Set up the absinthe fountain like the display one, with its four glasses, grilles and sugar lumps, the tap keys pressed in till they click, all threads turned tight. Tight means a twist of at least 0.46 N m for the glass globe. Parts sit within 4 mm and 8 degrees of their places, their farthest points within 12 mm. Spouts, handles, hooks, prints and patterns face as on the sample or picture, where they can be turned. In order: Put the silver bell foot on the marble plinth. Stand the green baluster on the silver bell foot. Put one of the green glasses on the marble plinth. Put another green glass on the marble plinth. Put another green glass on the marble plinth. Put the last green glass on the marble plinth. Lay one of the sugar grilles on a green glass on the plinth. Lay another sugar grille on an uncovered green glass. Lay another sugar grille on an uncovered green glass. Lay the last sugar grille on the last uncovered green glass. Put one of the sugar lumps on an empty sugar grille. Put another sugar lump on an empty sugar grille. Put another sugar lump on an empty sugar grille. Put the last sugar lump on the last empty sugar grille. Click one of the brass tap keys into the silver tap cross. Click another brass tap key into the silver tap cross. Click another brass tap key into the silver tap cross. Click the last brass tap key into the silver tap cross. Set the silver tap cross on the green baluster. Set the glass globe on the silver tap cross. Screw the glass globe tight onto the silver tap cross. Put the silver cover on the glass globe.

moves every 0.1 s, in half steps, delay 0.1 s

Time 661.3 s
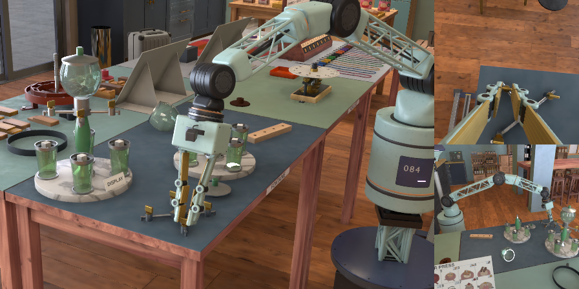C521 R489672576485595473413500549023e585559675

R500508500
R500504500502500500510
R500502500502500500509
hold
hold
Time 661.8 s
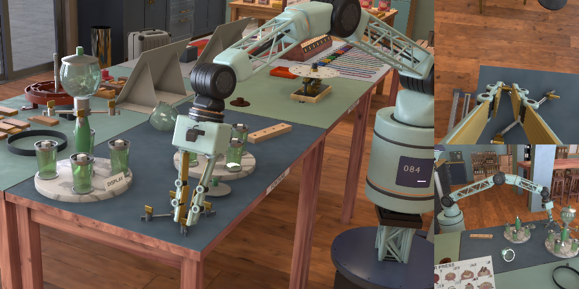C521 R489673576485595473413500549028e586560675

hold
hold
R502482504
R503460510500500498524
R496438524508500495500
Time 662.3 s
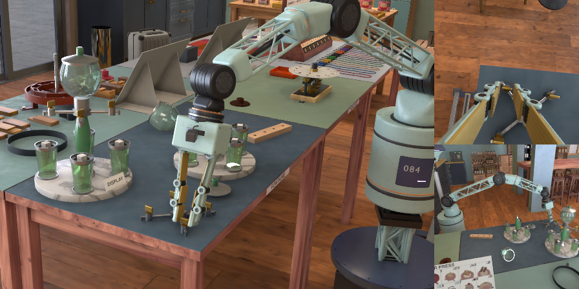C521 R489672576485595473413500549032e586559675

R487438537519500489540
R480464549523500486534
R476496554521500488500
R474518556521500488500
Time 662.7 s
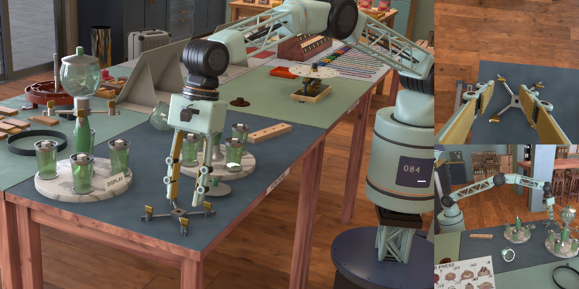C521 R487660583490598482413500549069e583563675

R483526545517500491500
R489534533510500495500
R498524520
R497516508
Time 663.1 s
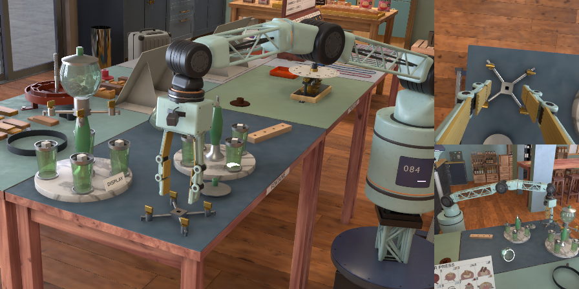C521 R483664592496600492413500549075e577580674

hold
R500502500
hold
hold
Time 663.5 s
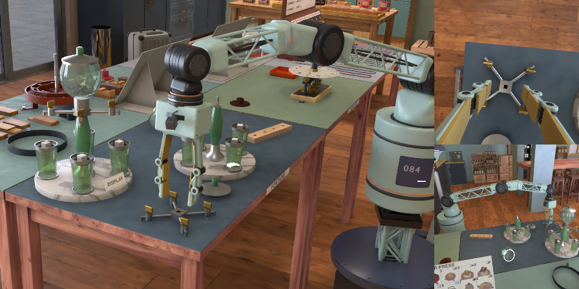C521 R483666593497600493413500549075e576580675

R502516498502502498500
R504534498502504498500
R504548498
R504538502
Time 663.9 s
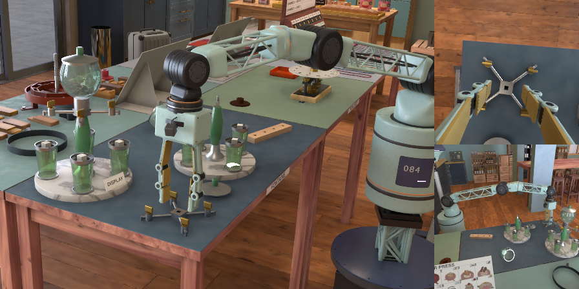C521 R483672593497600495414501551075e576584674

R500532500
R500528500
R500516500
hold
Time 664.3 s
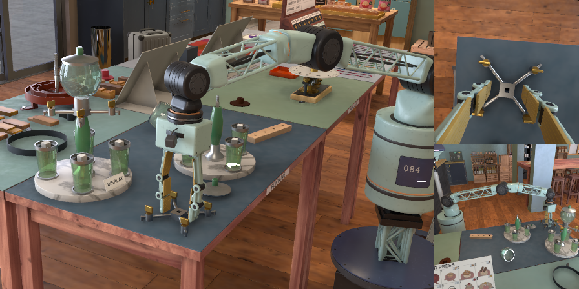C521 R483678593497600495414501550075e576584674

hold
hold
R498500500500500500463
hold
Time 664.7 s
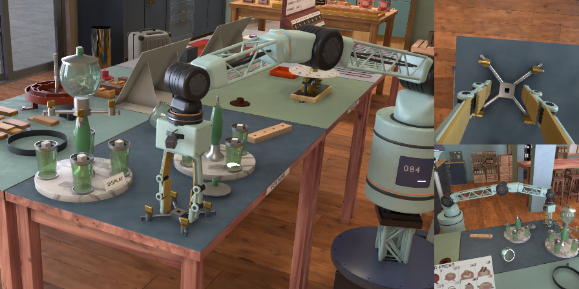C521 R483677593497600494414500550075e576584674

R500500500
hold
hold
hold
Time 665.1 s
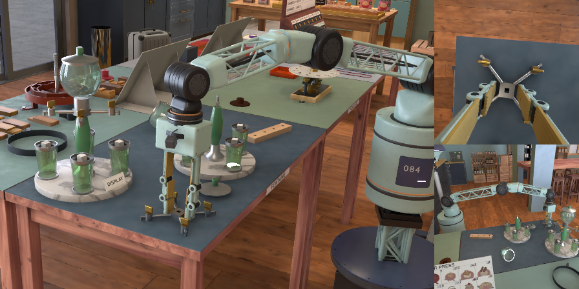C521 R483677593497600494414500551043e576584674

hold
hold
R500500500500500500494
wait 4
R500478500
R502450502500502500500
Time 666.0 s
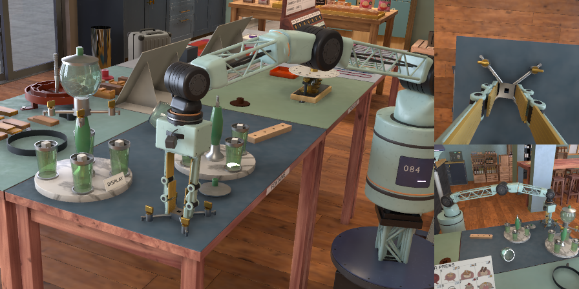C521 R483677593497600495414500550043e576583674

R507416509500506500500
R515396517500512500500
R524396530502520500500
R531400539502526498500
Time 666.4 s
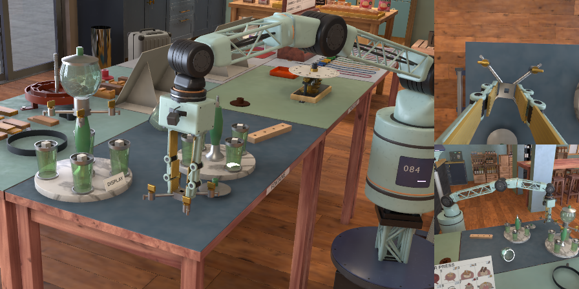C521 R485660596497600494417500556043e578574676

R536414547502530498500
R538420557502532498500
R541422567502536498500
R542424575502536498500
